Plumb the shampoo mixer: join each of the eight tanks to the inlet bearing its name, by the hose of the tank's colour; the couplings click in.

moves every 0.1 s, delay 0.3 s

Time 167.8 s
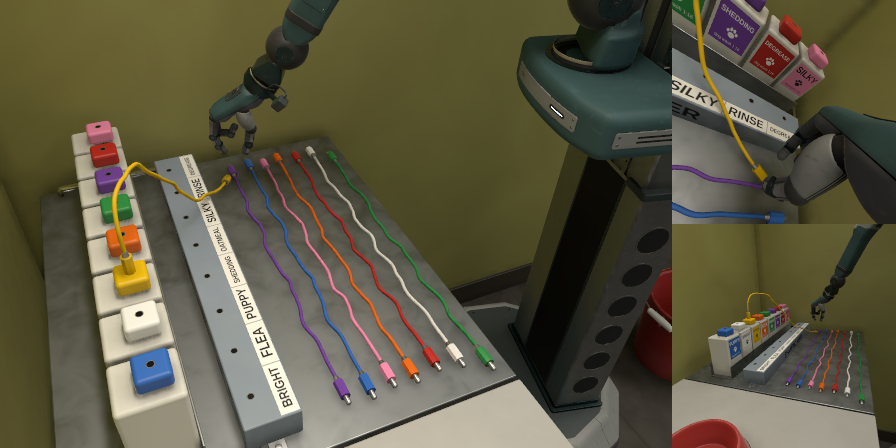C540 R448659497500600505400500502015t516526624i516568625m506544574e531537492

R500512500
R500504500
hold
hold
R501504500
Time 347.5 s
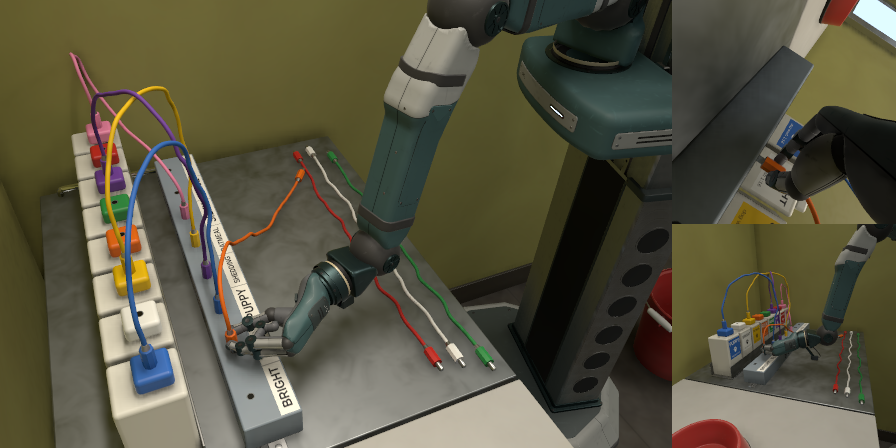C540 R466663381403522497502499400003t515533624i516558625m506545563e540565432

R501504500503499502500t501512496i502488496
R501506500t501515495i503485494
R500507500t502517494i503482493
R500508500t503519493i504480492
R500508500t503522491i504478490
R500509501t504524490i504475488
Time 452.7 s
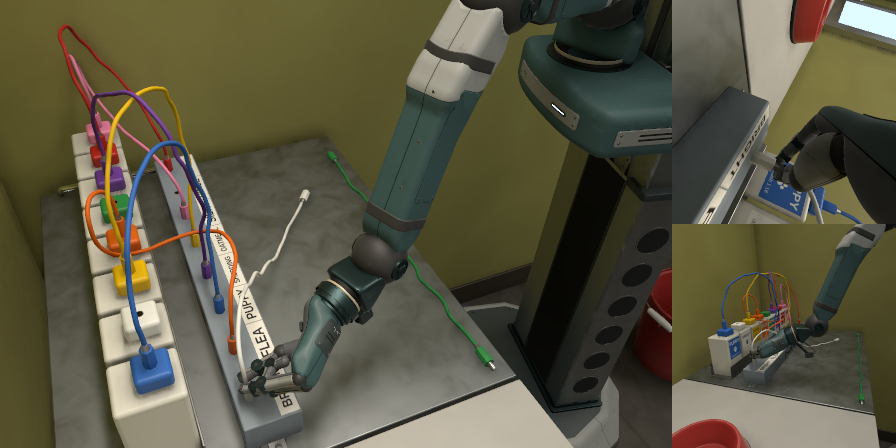C540 R473662362411544492508497400000t509543623i516554626m506545563e546560426

R501498502
R501498502
R501498502
hold
hold
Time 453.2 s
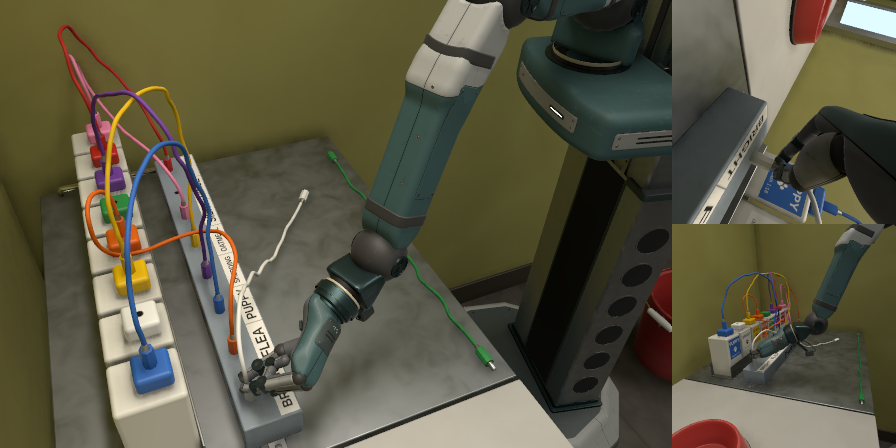C540 R473661363412546493508499400000t510543623i516554626m506545563e547557426

hold
hold
hold
hold
R500498501
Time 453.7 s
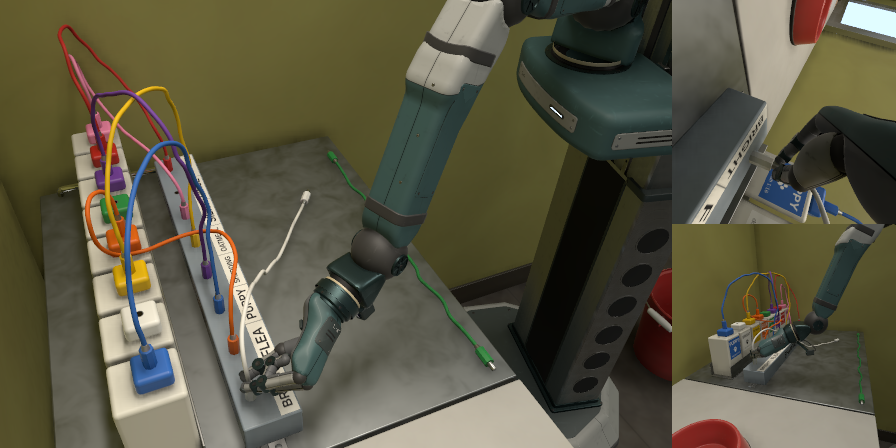C540 R473661363412547493508500400000t511543623i516554626m506545563e547557426

R500497501t506517492i504478490m500500502
R500496501t505501498i501495496m500499505
R502495501t504487501i499510499m500499509
R508494502500499500500t504485501i498514499m500499505
R517493503t502484501i498515500m500500503
R525493509499499498500t501492500i499508500m500500502
R528492518498501495500t500498500i500502500
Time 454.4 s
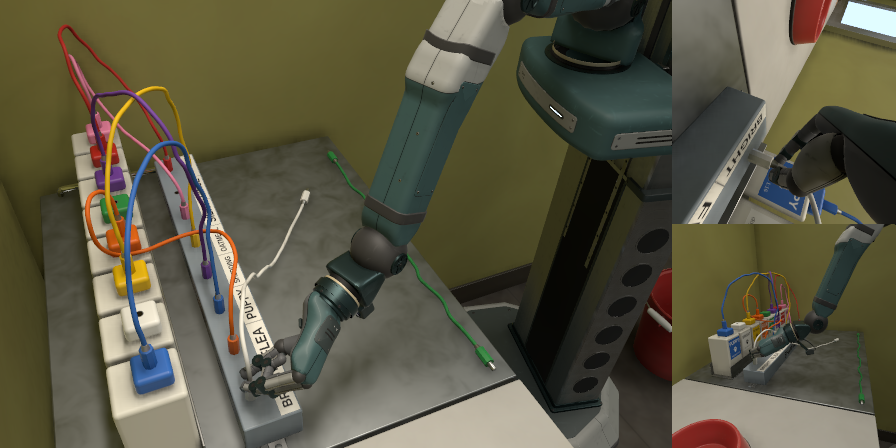C540 R473660363412547493508500400000t514536624i516558625m506544569e547556427

R525492533497505491500m500500502
R519492544495509488500m500500502
R512494549494512486500m500500502
R507495550494513486500m500500502
R504495550494514487500
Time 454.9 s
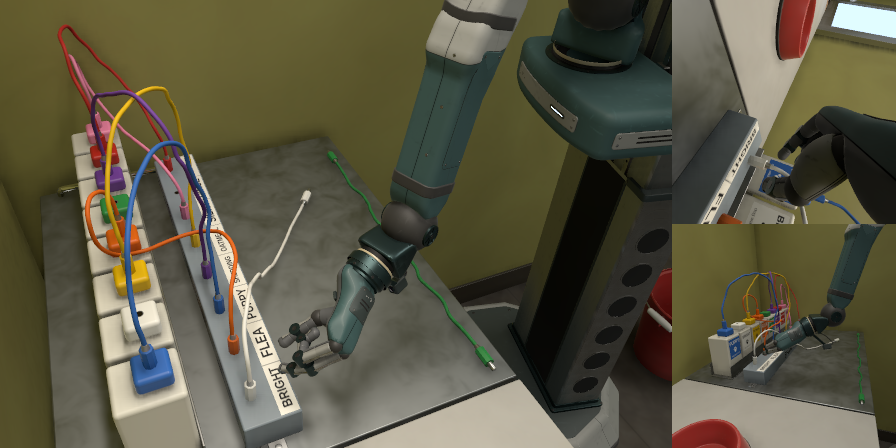C540 R486656373416554494504496400015t515526624i515569625m506544572e550546428

R503495549493515487500
R503495548493515487500
R503496547494515488500
R503496546494515489500
R503496545493516489500
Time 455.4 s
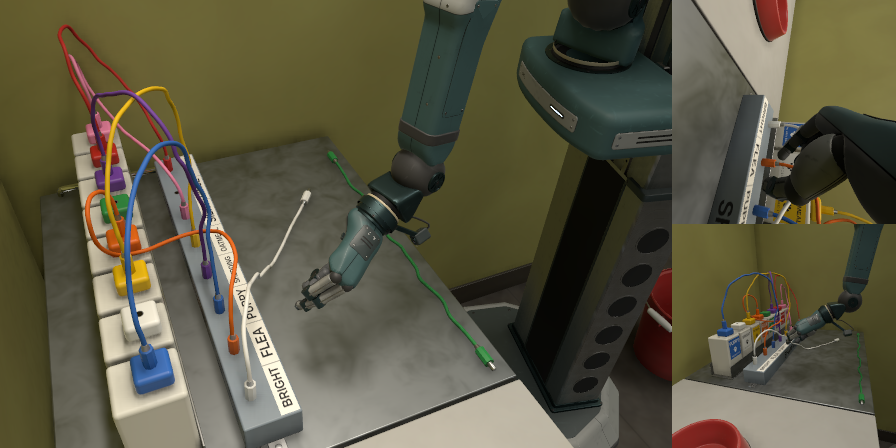C540 R490654397431572505479486403015t515526624i515568625m506544574e549534438

R502497544493516489500
R500498543494516490500
R499500542494516491500
R497501541493517491500
R496503539493517491500
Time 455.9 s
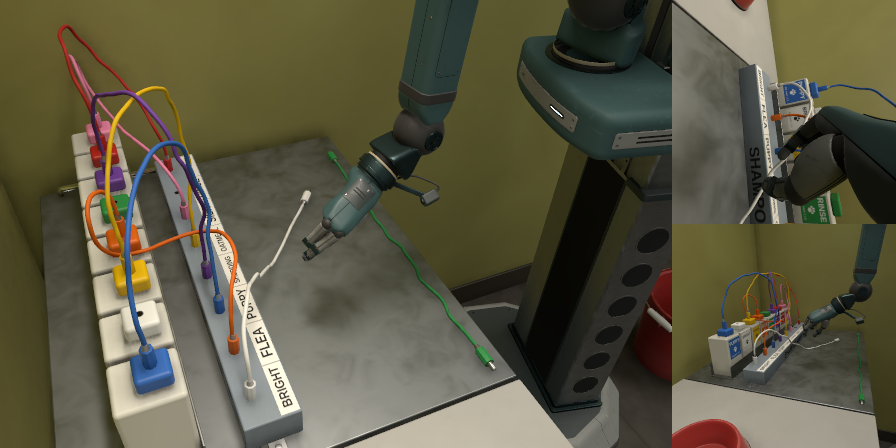C540 R493653420449585512450482415015t515526624i515568625m506544574e548526449

R495503538493517492500
R494504538493517492500
R493505538494517492500
R492506537493517493500
R492506536493517493500
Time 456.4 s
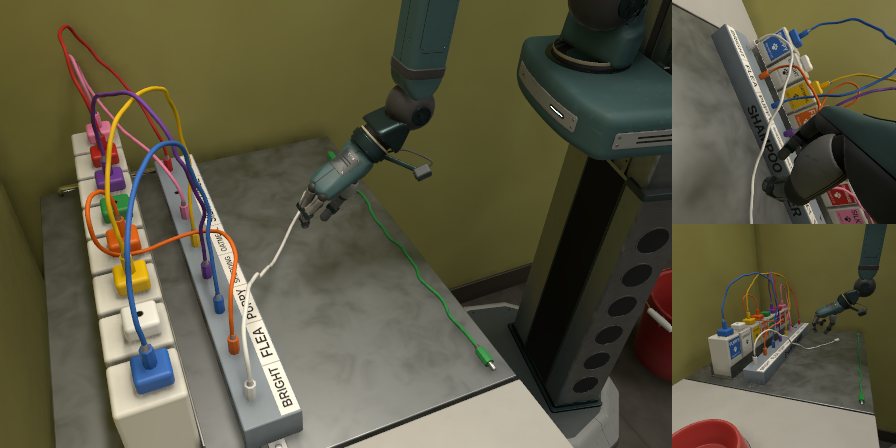C540 R492654439467594513425482436015t515526624i515568625m506544574e545523459

R493506536493517494500
R493506536493518494500
R493507537493518494500
R493506537493518494500
R493506536493518495500
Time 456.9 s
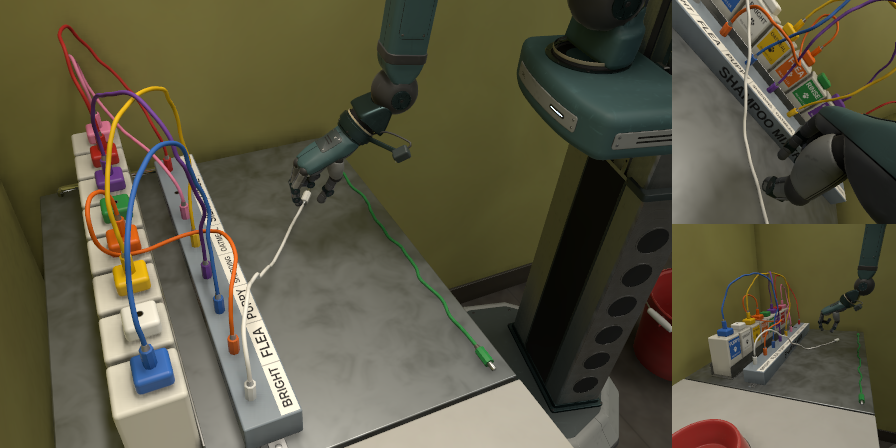C540 R489658457482598508408487464015t515526624i515568625m506544574e541523470

R494507536493518495500
R493509537493518495500
R494512536493517496500
R495519533494516496500
R496525527495513497500
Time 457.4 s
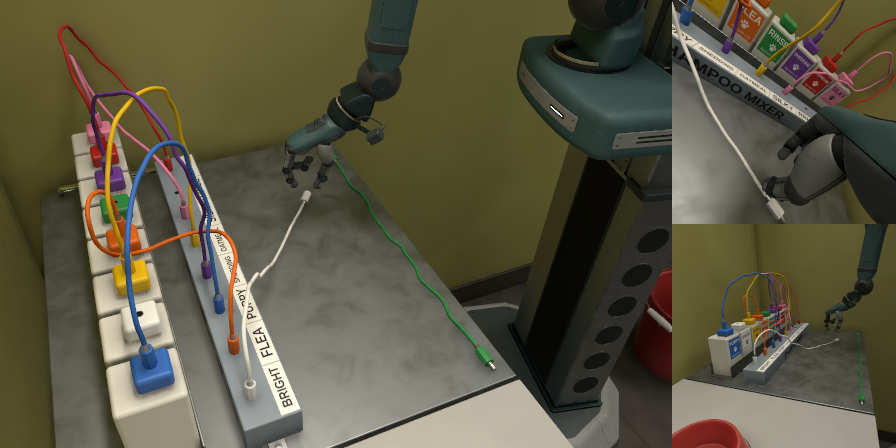C540 R486661474494600498400494496015t515526624i515568625m506544574e538524480

R497527517497508498500
R499523508
R500514503
hold
hold
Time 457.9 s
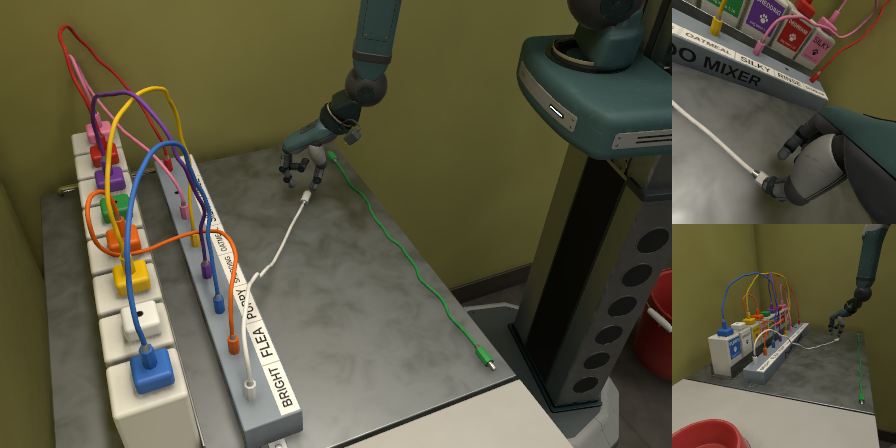C540 R484672486498600490402500518015t515526624i515568625m506544574e533533489

hold
R501503500498503501500
R502507500497505501500
R503511500497504500500
R501512500498503500500
R501511500
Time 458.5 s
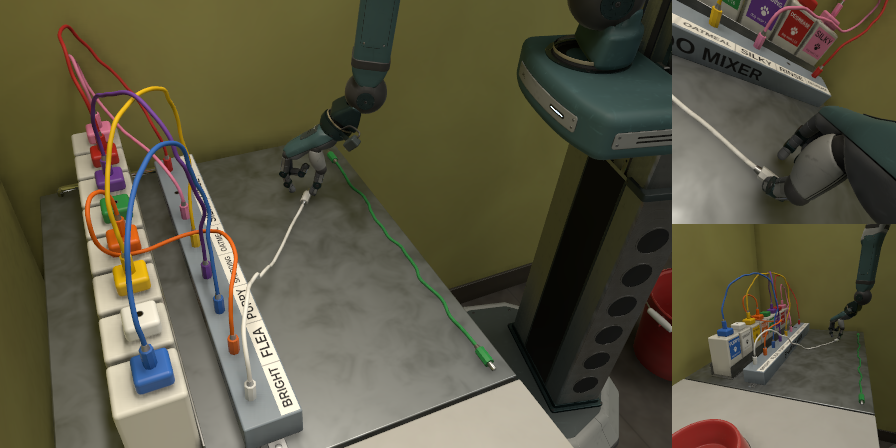C540 R484675487498599490402500519015t515526624i515568625m506544574e531536489

R500508500
hold
hold
hold
Rt500504500i500497500
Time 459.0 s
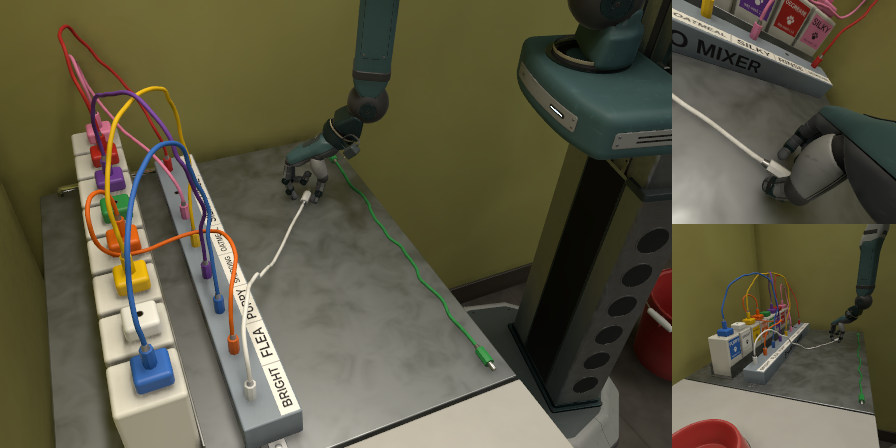C540 R484679486497599486403500524015t515526624i515568625m506544574e528541489

hold
hold
Rt500504500i500497500
Rt500504500i500497500
Rt500505500i500497500
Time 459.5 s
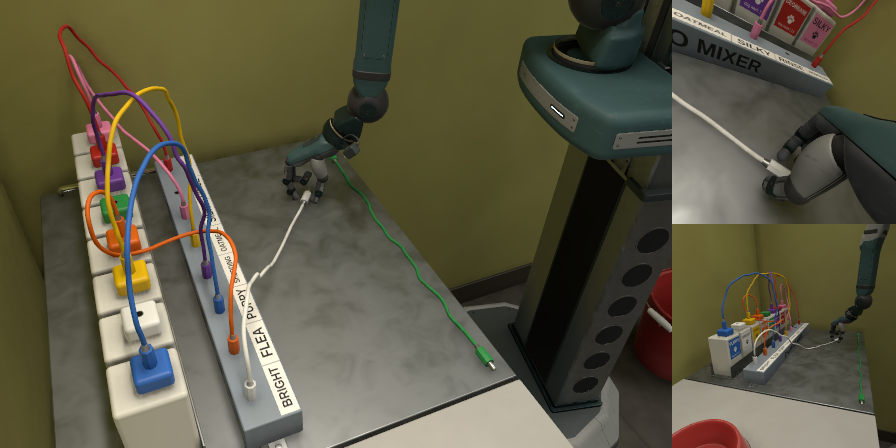C540 R485679486497599486403501524013t515527624i515566625m506544574e529541489

Rt500505500i500497501
Rt500506500i500497501
Rt500507499i500496500
Rt500508499i501493499
Rt500508499i501493499
hold
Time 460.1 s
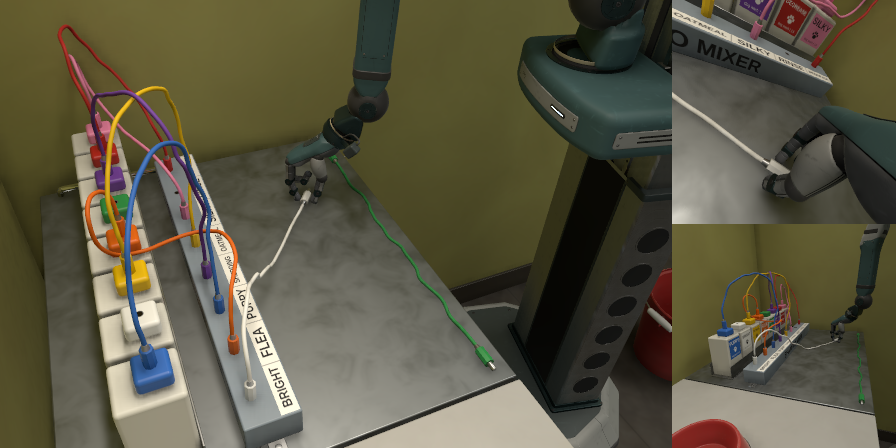C540 R485679486497599486403501524009t515528625i515562626m506544574e529540489

Rt500504499i500497499
Rt500508497i501493497m500500497
Rt500510497i501491497
Rm500500497
R499504499503496500500t500511497m500500497
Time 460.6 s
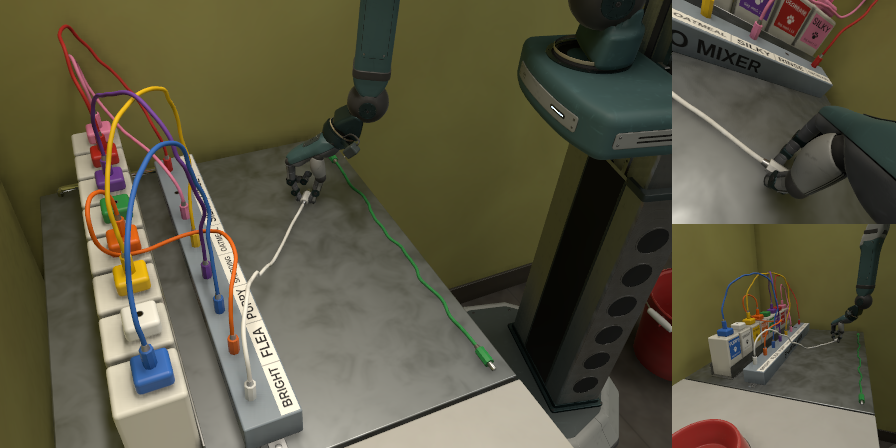C540 R485679487497599486403501524004t515532625i516558626m506544574e529540489

R499502499507490498500m500500497
R499501498510486497500t500511497m500500497
R500501498511484498500
R500501498511484499500m500500497
R500501497511484500500
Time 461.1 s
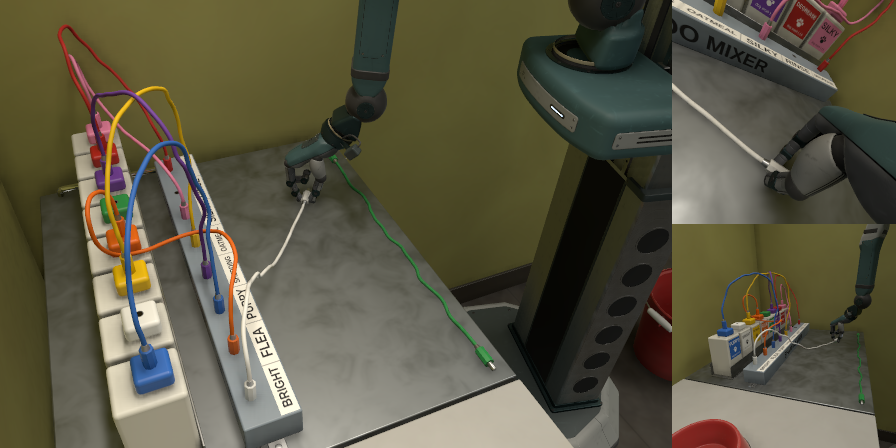C540 R484679486500600492401501516003t515532624i516557625m506544569e529540489

R501502497511483500500
R501502497511483501500t501511497m500500497
R502502498511483501500
R502502498511484502500
R502502498512484503500m500501498
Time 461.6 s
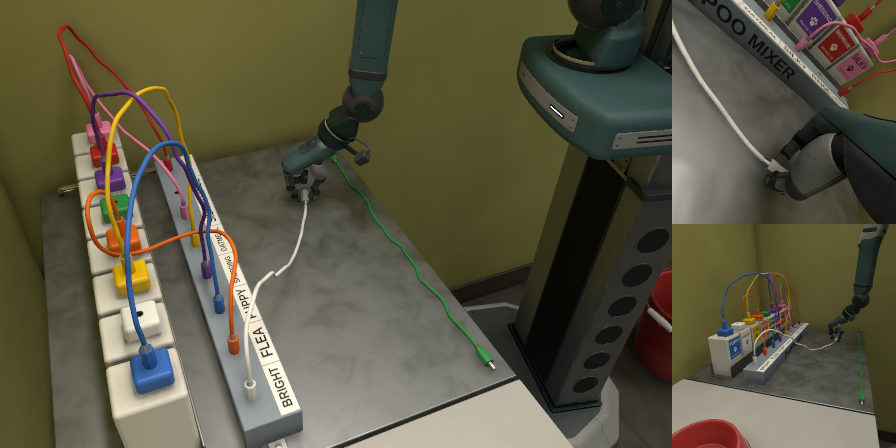C540 R484679486500599511401501488003t515532624i516557625m506544566e529539487

R502503498512484504500
R502503498511485504500
R503503498510487503500
R502503498507491502500
hold
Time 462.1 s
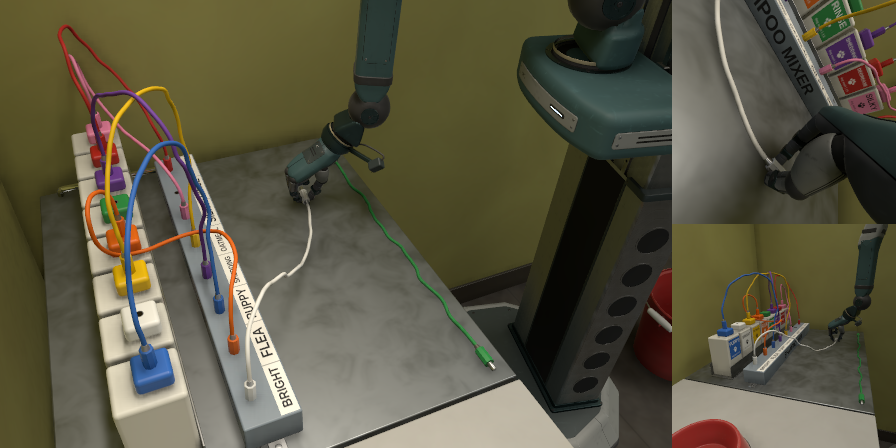C540 R484679486488595529408500461004t516533624i516557626m507545563e529540485

hold
R501502500
hold
R501499500t501516495i503484494m500500501
R501492500t502524491i505476489
R500483498t501523492i504478490
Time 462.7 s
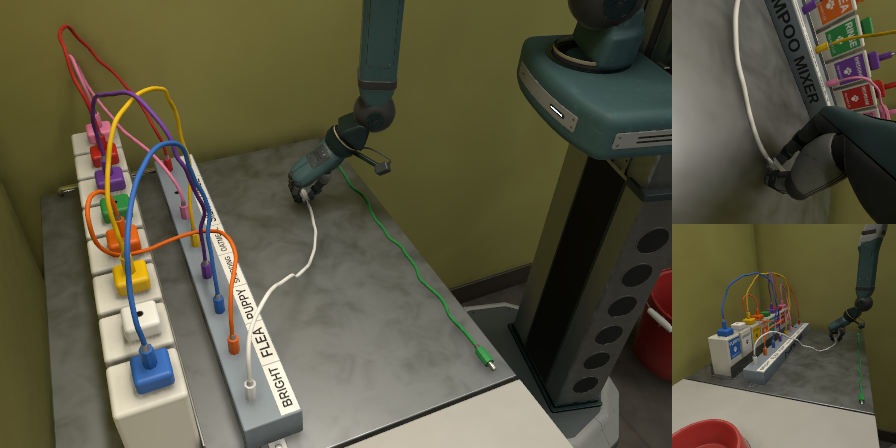C540 R485679486482592535412501453004t516533624i516558626m507545563e528541484

R500474496499500501500t501515495i503485494m500500499
R500469489496503503500t500512497i502488496
R500467480491505505500
R500469472487507506500
R500474468485508506500t502512496
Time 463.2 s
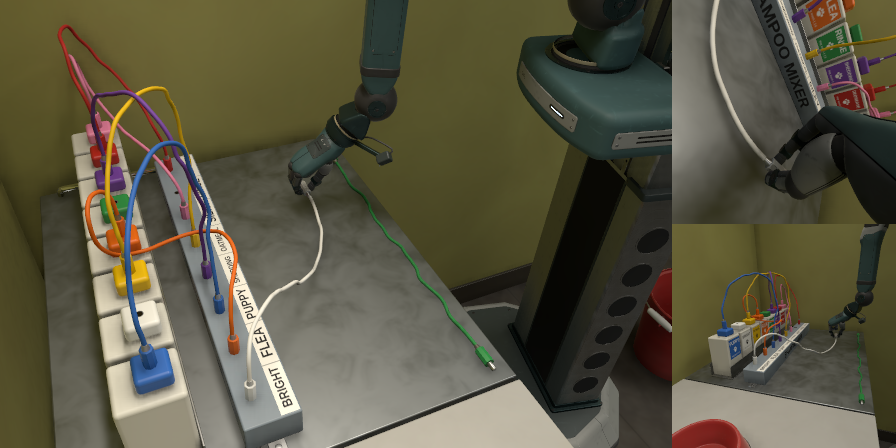C540 R485671485482592534412500453003t515533624i517557626m507545563e531536484

R499479467484508506500
R499481467483507506500
R500481467483507505500
R500482467482507505500
R500482467482506505500
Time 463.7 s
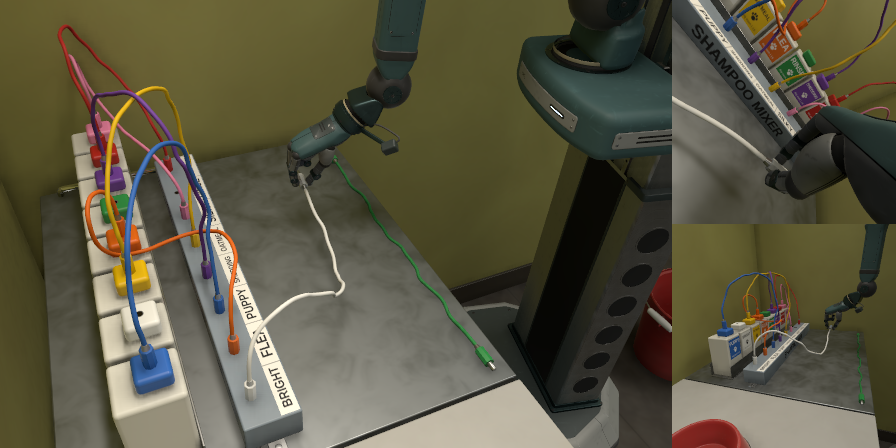C540 R484658469475596514408481467003t515533624i516558626m507545562e538525478

R500482467482505504500
R500482467482505503500
R500483468481505503500
R500483469481504503500
R500483469481504502500
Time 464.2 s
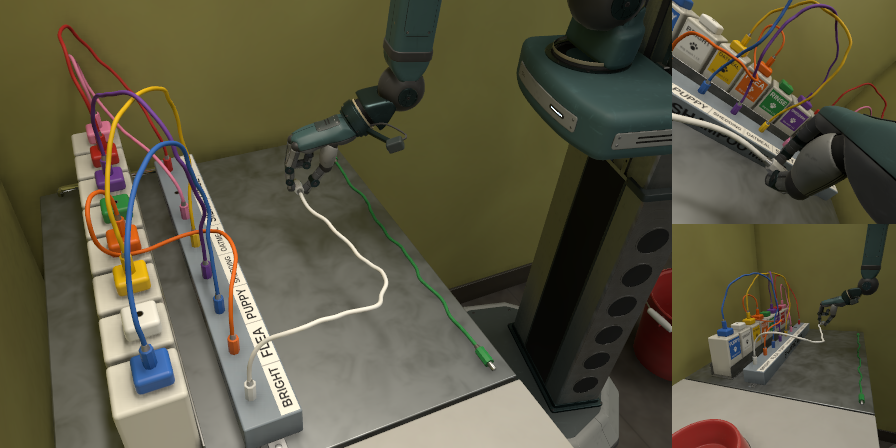C540 R484648452468594487407466485003t515533624i516557626m507545562e542522471

R499483469481503502500
R499484469481503501500
R500485469481502501500t502513496i502487495
R500484469481502500500t503512497i502488496
R500484470481501500500
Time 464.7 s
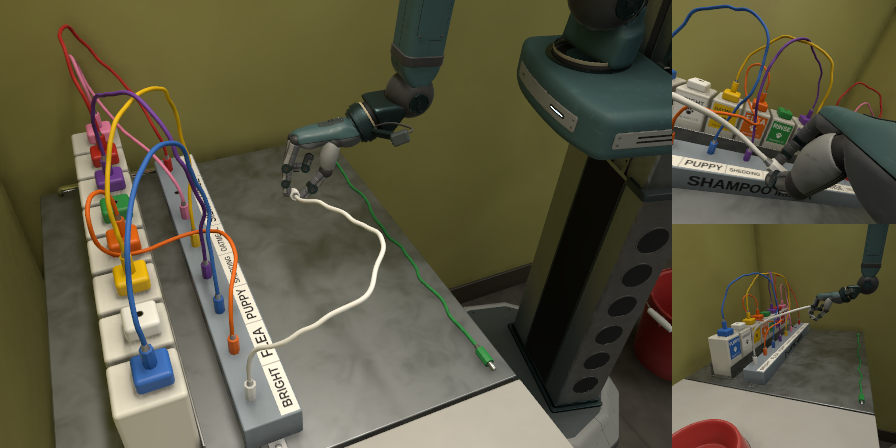C540 R484639435463584460408461505003t515533624i516557626m507545562e545521464

R499484470481501500500
R499485470481501499500t502514496i502487495
R499485470480500498500t502512496i502488495
R497486469480500498500
R491487468481500498500t501514496i502487495
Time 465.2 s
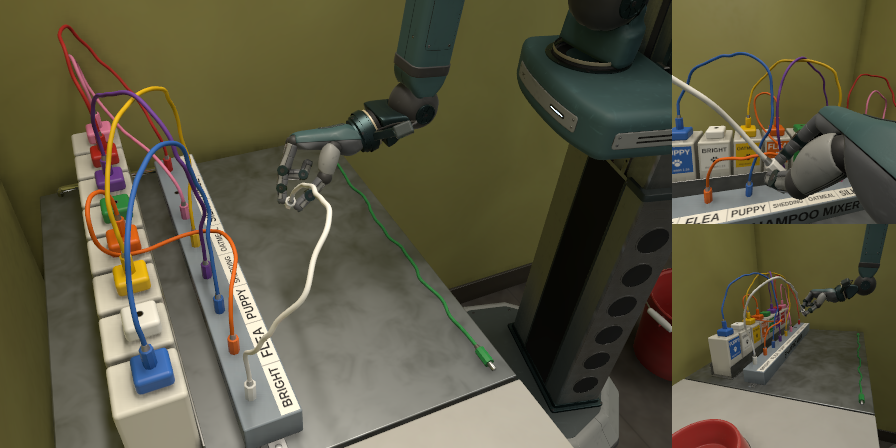C540 R484630419462566435408466520004t516533625i516557626m507545562e547521458

R482490466482500498500t501513496i502489496
R472493464482500498500
R465497464484500498500
R459499466486501498500t502515496i502486495
R455501469489501498500t503518494i503483493
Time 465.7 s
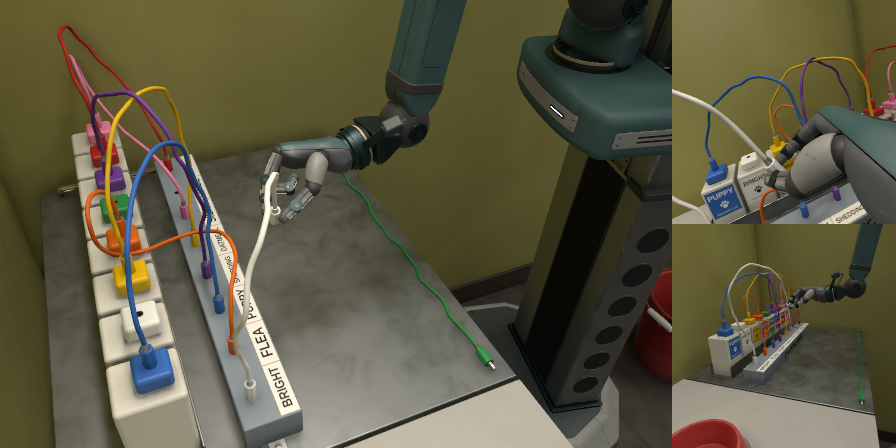C540 R479623401464542417407478529004t515533624i516557625m507545562e547524452

R454503471490501498500t503520493i503481492
R455504472491501498500t503522492i504478491
R456505474491501498500t503524490i505476489
R460506477492501498500t503525490i505475488
R466509482493501499500
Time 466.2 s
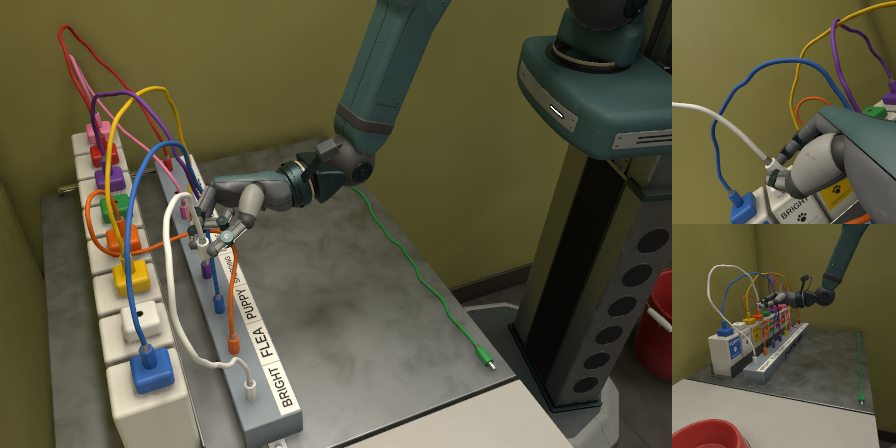C540 R458622384465524410406489534003t516533624i516557625m507545562e541538445

R476511488495501499500
R486514495
R493511500
R497507502t502519493i503482492
Rt502511497i502489496
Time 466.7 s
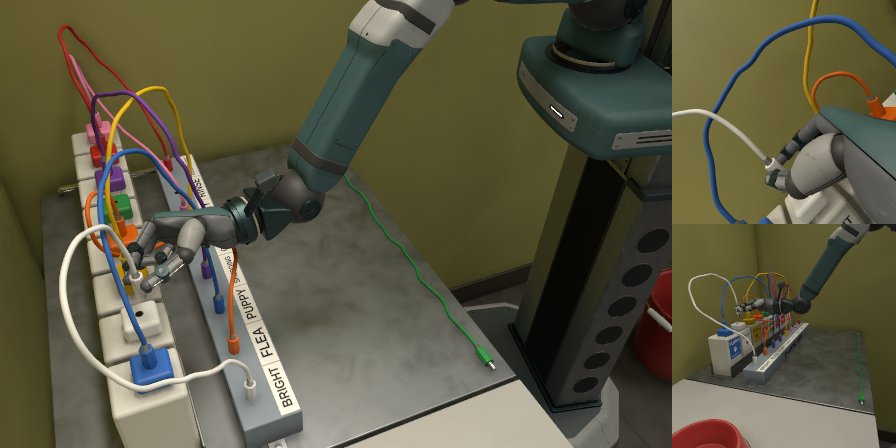C540 R441626372465514408407496535003t516534624i516557625m507545562e536555441

hold
Ri502488496
hold
hold
hold
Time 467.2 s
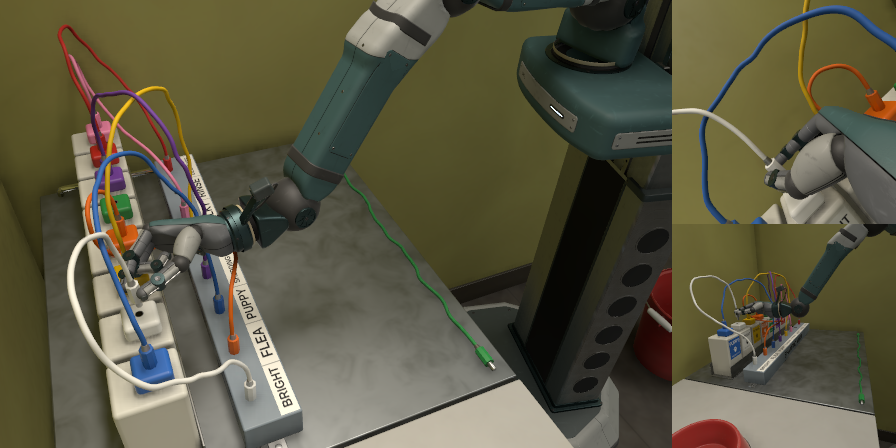C540 R440629373464514408407496536003t516533625i516557625m507545562e535558441

hold
hold
hold
R499503499
R498506498
R498506498
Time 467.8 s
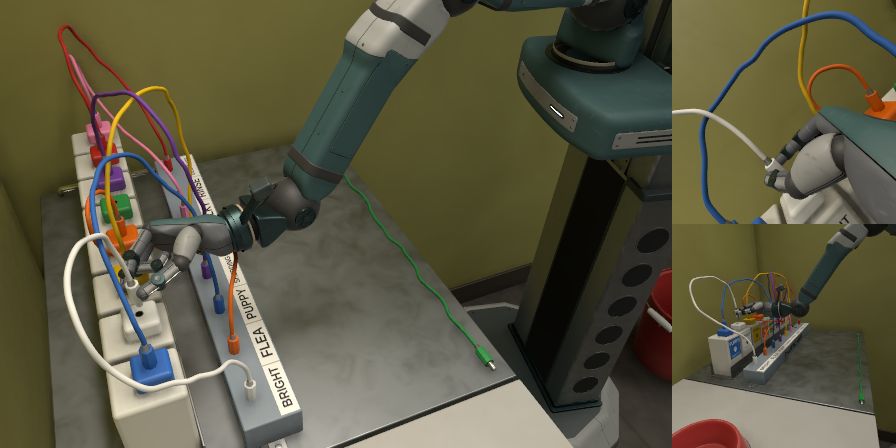C540 R440629373464514408407496536004t516533625i516557625m507545562e535558441

R499504499
R500504500
R500504501
R500504500
R500504500
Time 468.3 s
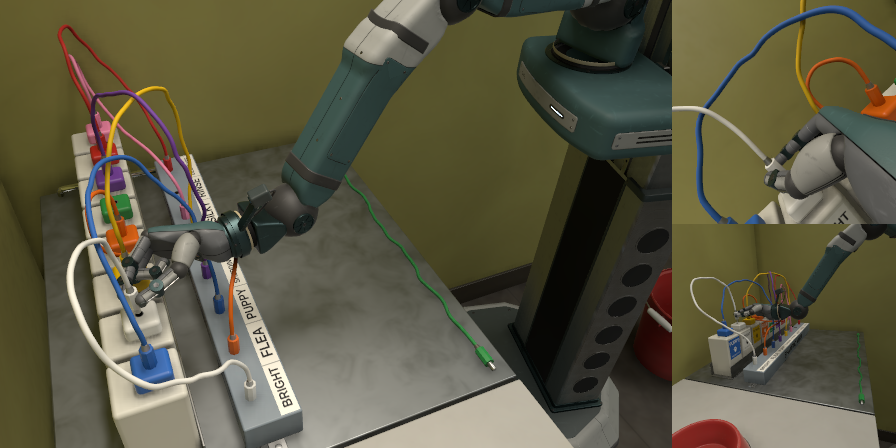C540 R440631372464514408407496536004t516533625i516557625m507545562e534561441

hold
hold
R500501500500500500500t500514496i502487495
hold
R500501501499500500500t501517494i503483493
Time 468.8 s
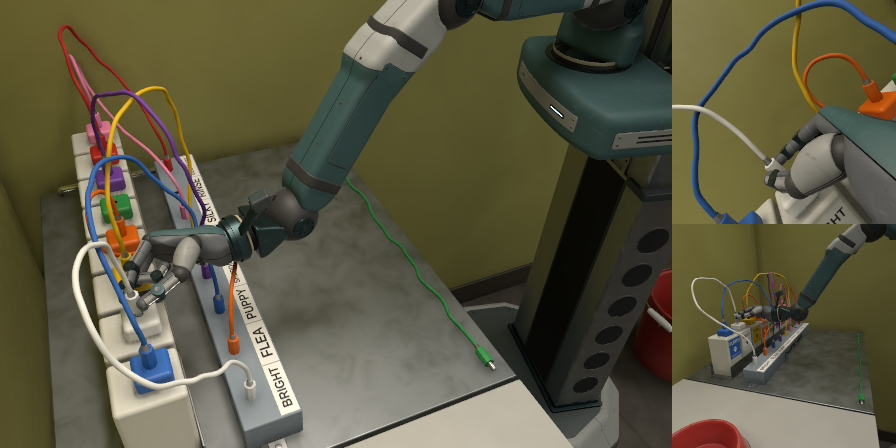C540 R440632372464514408407496536004t516533625i516557625m507545562e534563441

R500501502495500502500t501520493i503481492
R501502503491501503500t502522492i504478491
R500503502493500502500t502525490i505476489
R500504501t502526490i505475488
R500506501499500500500
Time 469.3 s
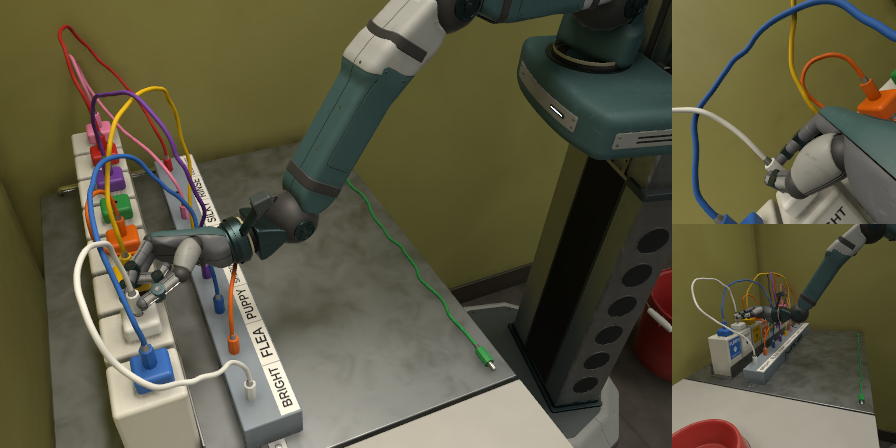C540 R440633372464509407407496536003t516533625i516557625m507545562e534564441

R500507501
R499508500
R500508500
R500510500
R500511500
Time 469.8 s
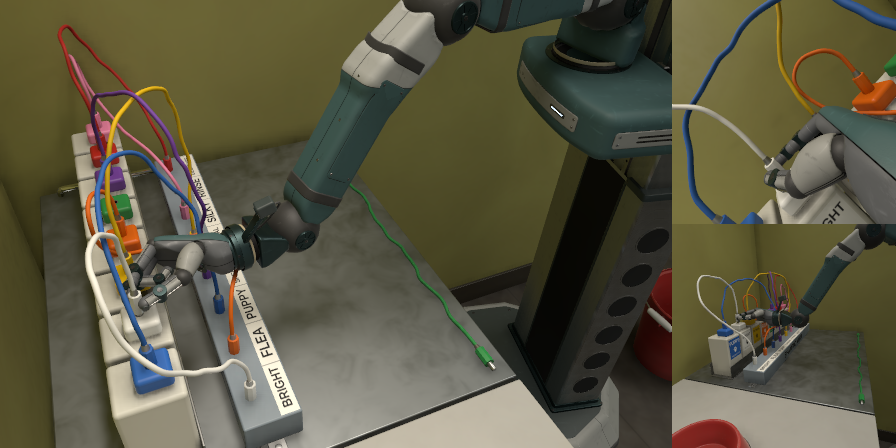C540 R440634373463504407407497536003t517533625i516557625m507545562e533568440

hold
R501508500
R501503500t498525490
R500498500
R500497500
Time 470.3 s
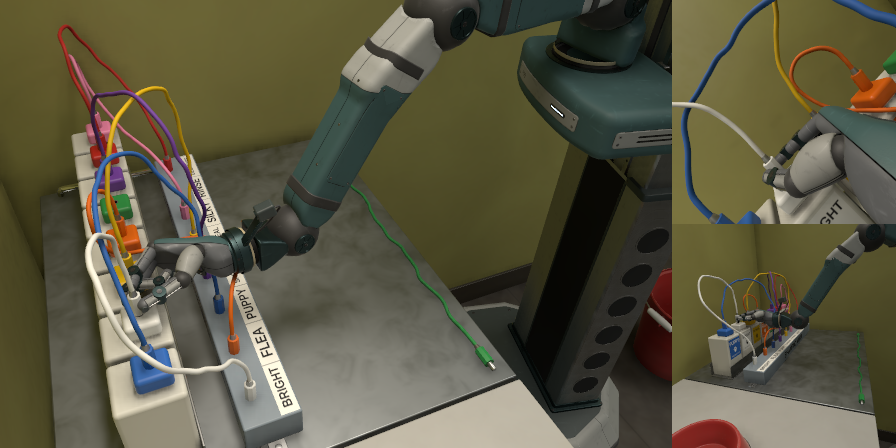C540 R440635373463503407407496536002t519534625i516557625m507545562e533570440

hold
Rt499522491i504478490
Rt499515495i503485494
Rt499511496i502488495
Rt499513496i502487495
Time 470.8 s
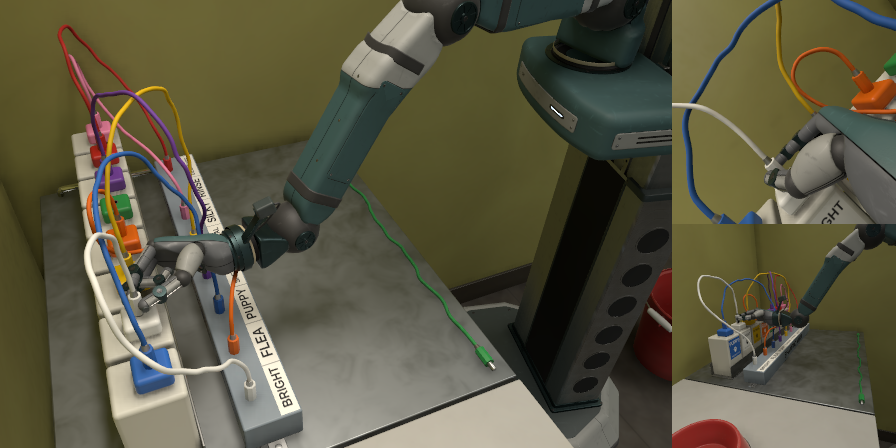C540 R440634373464504407407497536002t516534625i516557625m507545562e533568440

Rt499516495i502484494
Rt499512497i502488496
Rt500507498i501493498
Rt500501500i500499500
Rt500498500i500502500
Rt500496500i500504500
Rt500496499i500504499
hold
Rt500499500i499503500m500500502
Ri499503500m500499507
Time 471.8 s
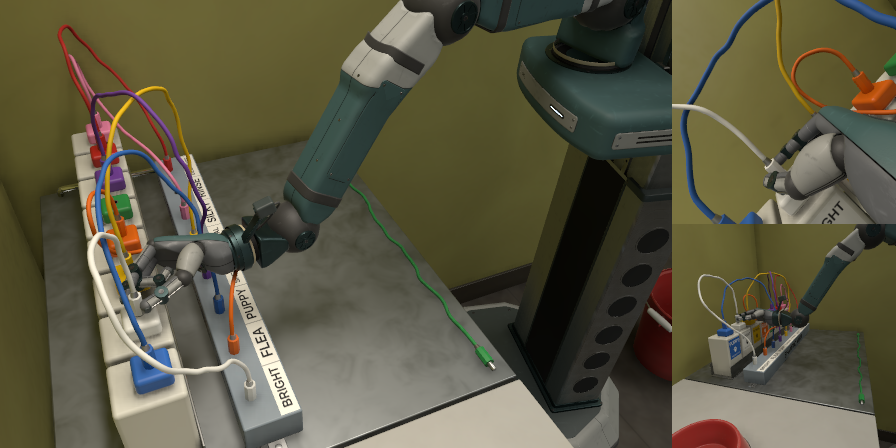C540 R440634373463504407407497536007t516530625i516559626m507545562e533568440

R500499500502500499500m500499505
R500495499508500497500t500501500m500499507
R500491499512499495500m500501504
R500490499514499494500
R500491499515499493500m499500502
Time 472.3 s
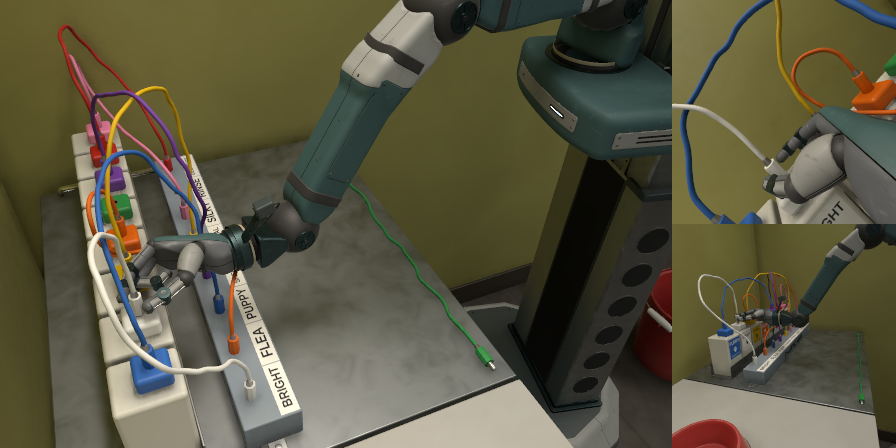C540 R440634373464505407407497536011t516528625i515564625m507544567e533567441

R500491498515498493500m499500502
R500490498514498493500
R500490498514497494500m500500502
R499491498512497495500
R500495499507498497500
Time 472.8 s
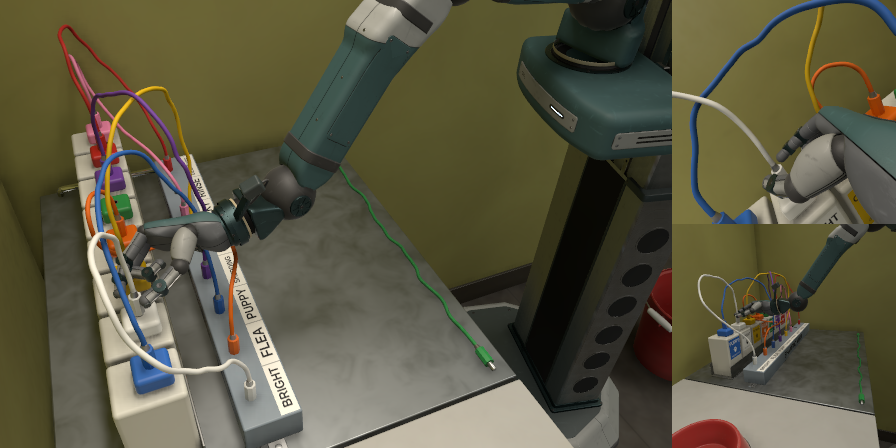C540 R440631372467531411406498534011t516528625i515565625m506544572e536554442

hold
hold
hold
R499500500500500499500t499505500i500497501
hold
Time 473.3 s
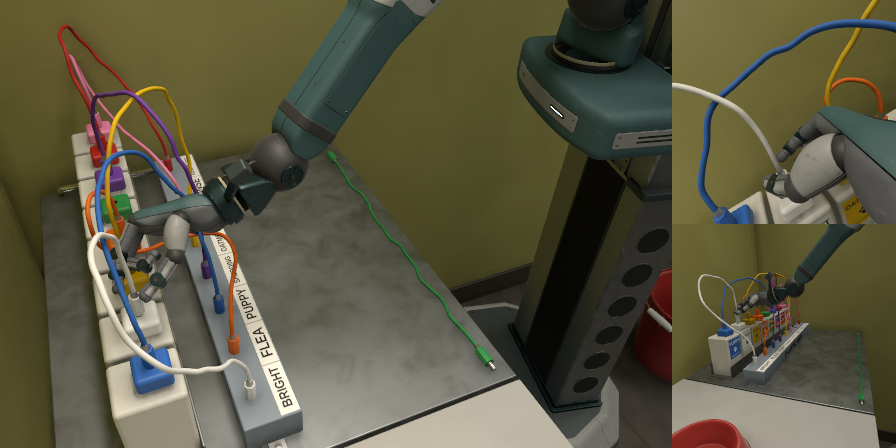C540 R440628372473547416405499531011t516528625i515565625m506544574e538547443

Rt499505500i500496500
Rt500505500i501493500
Rt500505500i500493500
Rt500505500
Rt500505500i501493500
Rt500505500i501493499
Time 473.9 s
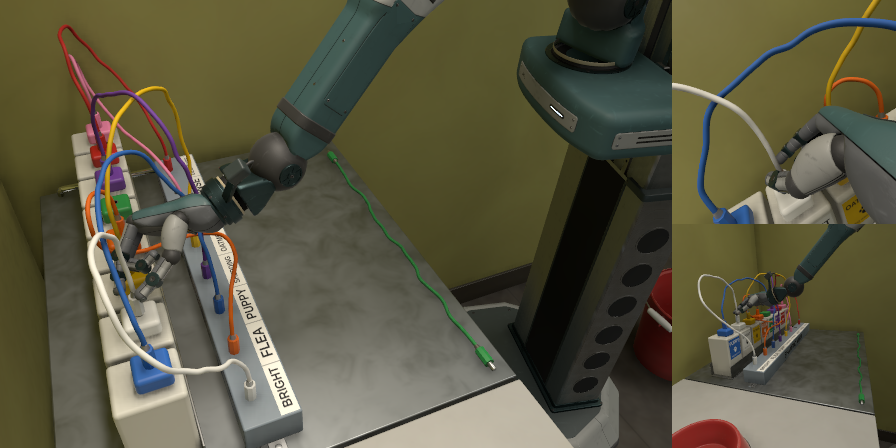C540 R440628372473547416405500531004t515534625i516561626m506544574e538547443

R500501500t500500499i501493499
R500502500i501492498
R500504500t500509498
R500504500t501520494i503485494m500499498
R500504500t502529489i504477489m500500497
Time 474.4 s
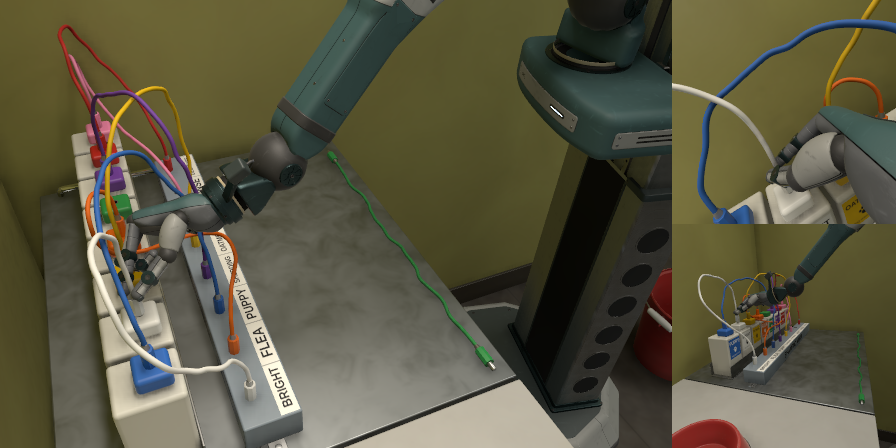C540 R440628372473547416405500531000t515537626i516554626m506544574e538547443

Rt503531486i505473486
Rt502529487m500500497
Rm500500497
Rm500500497
Rm500500497
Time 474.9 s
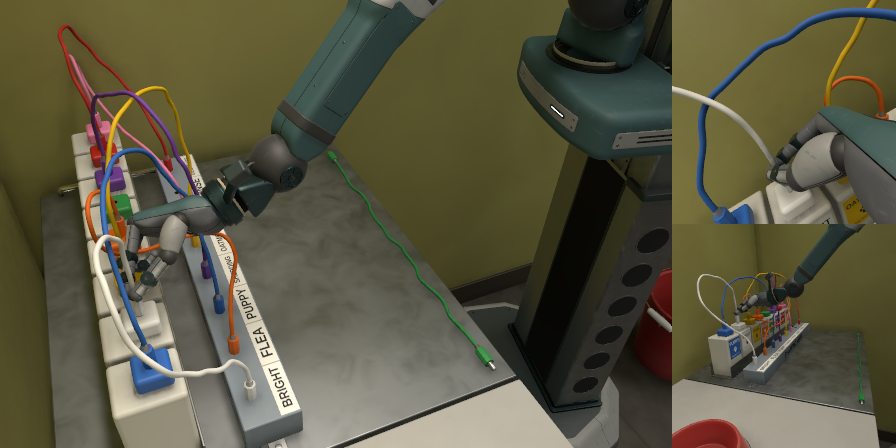C540 R440628371473547416405500531000t517539625i518551625m506544571e537548443

Rm500500497
Rm500500497
Rm500500497
R499505501m500500497
R499506501m500501498
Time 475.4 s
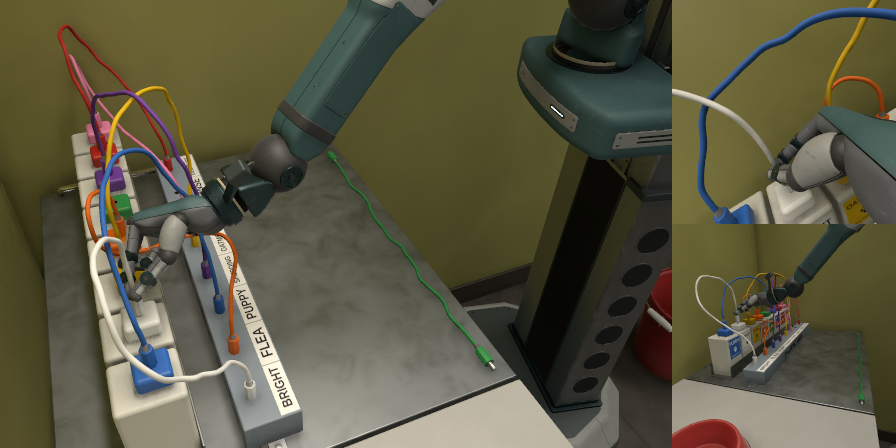C540 R440628371473546416405500531000t516540625i517551625m506544567e537548443

R499508501
R500510501
R500513501
R500516501i505475487
R500518501
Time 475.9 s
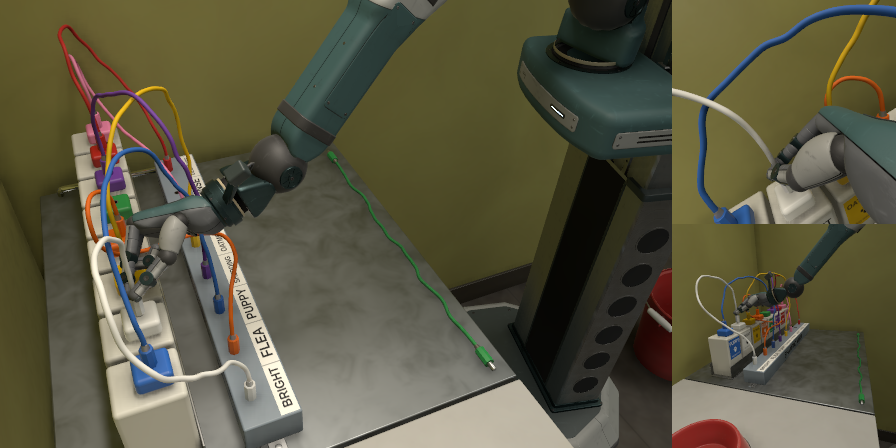C540 R440628371473546416405500531000t516540625i517551625m506545563e537548443

R500518501
R501521501
R500524501
R501526502
hold
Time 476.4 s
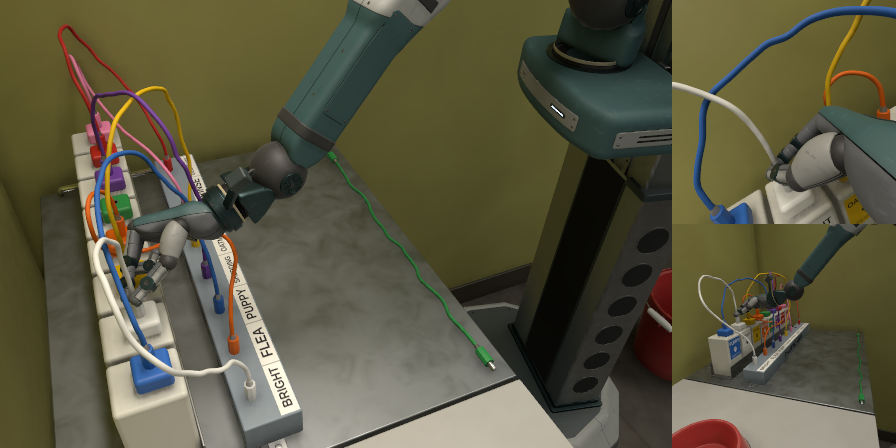C540 R439630371472545415405499531000t517539625i517551625m506545563e537550442

R502518503
R502505503
R502496503
R502495502
hold
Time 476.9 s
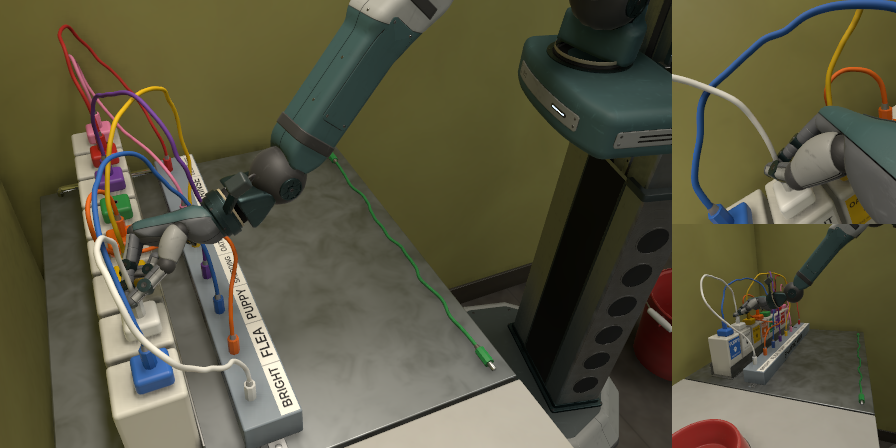C540 R439631371472545415405498531000t521541624i517550625m506545563e536552442

hold
hold
hold
R501497502t498523489i504477488
R501496502t497511495i502490495m500499504
Rt495493499i499508499m500498508
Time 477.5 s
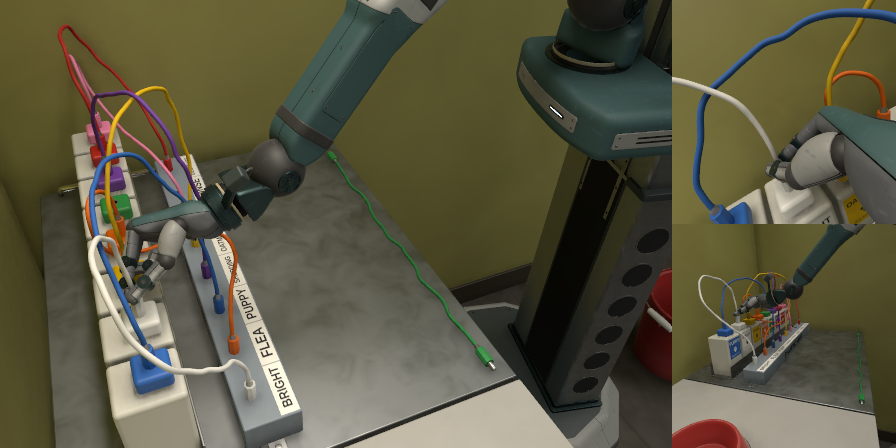C540 R439630371473547416405500531000t520542624i517550625m506545563e537549442

R501495503t495485500i498516500m500499507
R503494510500501500500t496482501i498518501
R507494516t498486501m500500502
R516495519500501500500t499495500i499505500m500500502
R528495518i500499500m500500502
R542496513500498500500t500501500i500499500m500500502
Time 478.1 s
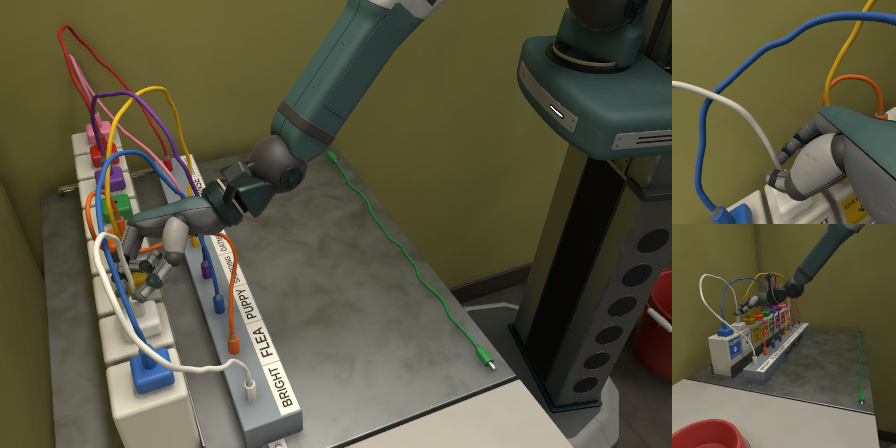C540 R440629373473547416405500531008t515531624i516563625m506544570e537547443

R551499507500497500500i500499500m500500502
R554503510500497500500m500500502
R554506517
R552508524
R550509528501499500500
